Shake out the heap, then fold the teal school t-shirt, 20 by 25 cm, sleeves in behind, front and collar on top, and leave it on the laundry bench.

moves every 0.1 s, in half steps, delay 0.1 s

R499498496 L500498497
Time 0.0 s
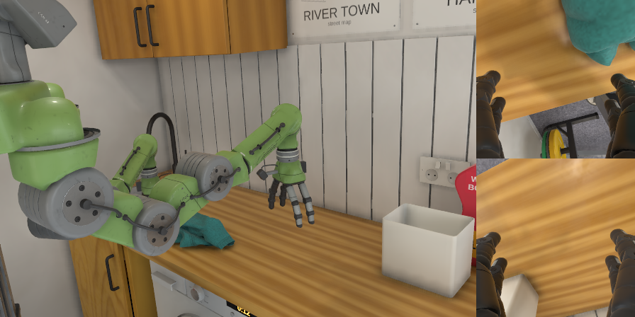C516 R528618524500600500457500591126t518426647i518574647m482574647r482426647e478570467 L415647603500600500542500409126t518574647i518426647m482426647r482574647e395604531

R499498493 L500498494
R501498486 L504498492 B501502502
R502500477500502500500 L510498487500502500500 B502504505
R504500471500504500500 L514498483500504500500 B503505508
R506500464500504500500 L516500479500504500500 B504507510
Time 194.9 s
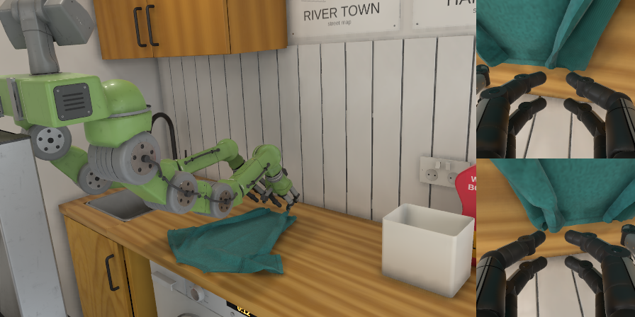C516 R533648618526584547425487565022t519481647i518519647m482519647r482481647e474604524 L512648638546584530430513570022t519519647i518481647m482481647r482519647e420596573

R497484487498500501500t500495500i500505500m500505500r500496500 L486484496500500503500t500505500i500495500m500495500r500505500
R495470473496500501500t500490500i500510500m500510500r500490500 L472470495498500504500t500510500i500489500m500490500r500511500
R495456454493500501500t500489500i500511500m500511500r500489500 L454454495498500507500t500510500i500489500m500489500r500511500
R495450439490500503500 L440450493496500511500
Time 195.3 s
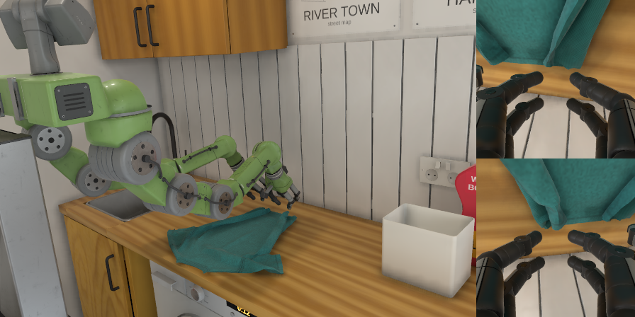C516 R532643613526585545425488565038t519473647i518526647m482527647r482473647e474606522 L507643637543585529430512570039t519528647i518473647m482473647r482527647e417597572

R498454426488502505500 L427454494495500512500
R501468421487502506500 L421468496495500512500
R506478417485500504500 L418478502495500512500
R510482416485500504500 L416482506495498512500
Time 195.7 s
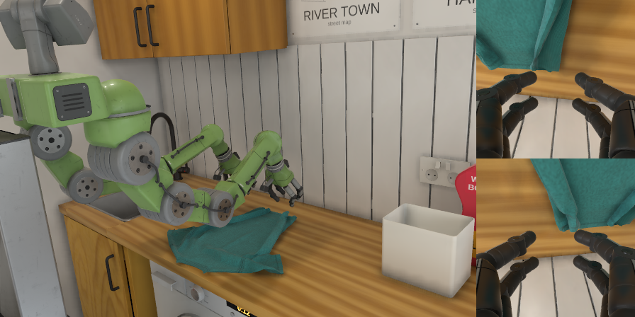C516 R533636597524589538426491566045t519469647i518530647m482531647r482469647e474608516 L491636636537589527429508570045t519530647i518470647m482469647r482530647e410597571

R511486414487500506500 L414486507493498514500
R509488414488500505500 L413486505493500514500
R507490413488502505500 L413488503495500512500e471508506
R505492412487502506500e506502485 L412492501493500511500e469508500
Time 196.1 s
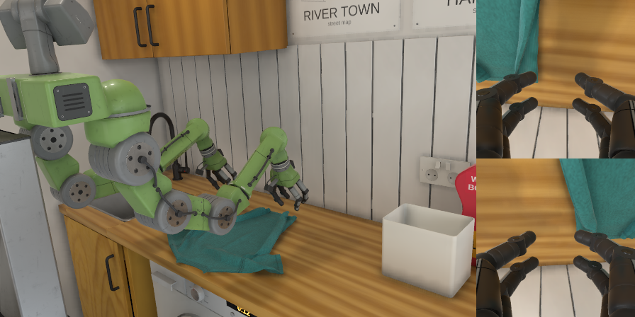C516 R535633580521593531426494567045t519469647i518530647m482531647r482469647e475611509 L473633638529593523428505569045t519530647i518469647m482469647r482530647e402599571

R497494413485500507500 L414496494492500512500
R493500414487500506500 L414498489493500514500
R487502414487500506500 L415502483493500514500
R480504415485500507500 L415504477492500512500
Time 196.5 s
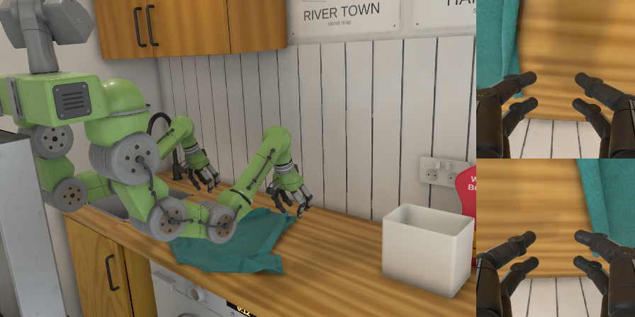C516 R534633562518596523426497568045t519469647i518530647m482531647r482469647e475613502 L455633635521596519427502569045t519530647i518469647m482469647r482530647e394600568

R476508416486502509500 L417506470490500513500
R474510420486502509500 L420508471492498512500
R477508436490500506500 L436510473493500511500
R481508453491500505500 L454508479494500508500
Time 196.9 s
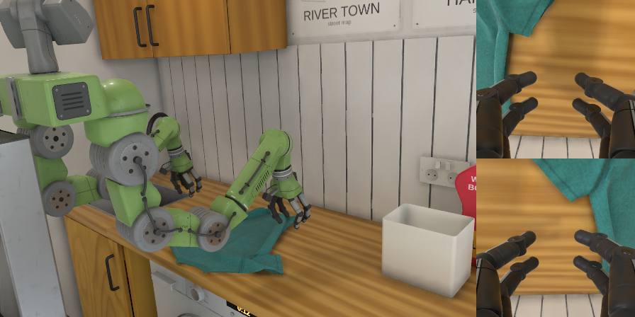C516 R529635546513598515427499568045t519469647i518530647m482531647r482469647e470613494 L440635630514598515427501568045t519530647i518469647m482469647r482530647e387601563

R491506474 L475504489
R497502490 L492502496
hold
hold
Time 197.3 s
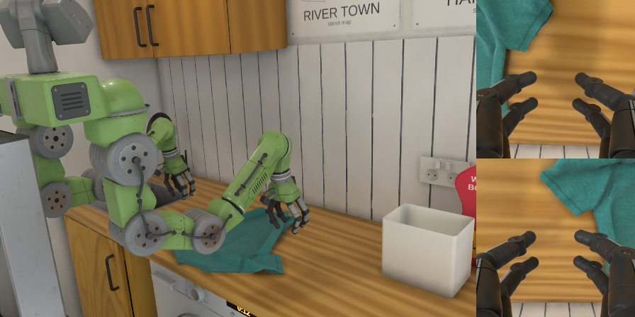C516 R528635543512598513427500568045t519469647i518530647m482531647r482469647e469613493 L437636628512598513427500568045t519530647i518469647m482469647r482530647e386601562

L497498497 B499500500
B491500500
B476499500
B461498500
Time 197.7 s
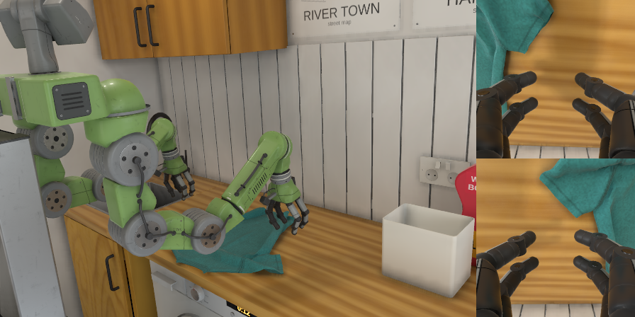C516 R526636541512599512427500568045t519469647i518530647m482531647r482469647e466613489 L435636626512599512427500568045t519530647i518469647m482469647r482530647e383601559

B451497500
B449497500
B454497500
B467498500
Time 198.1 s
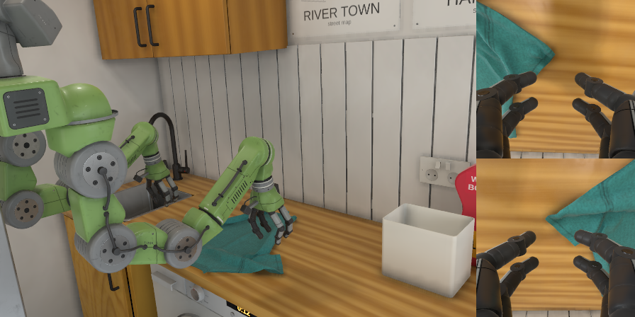C516 R511634523513598513427500569045t519469647i518530647m482531647r482469647e453613474 L420634608513598513427500568045t519530647i518469647m482469647r482530647e370601543

B485499500
hold
hold
hold
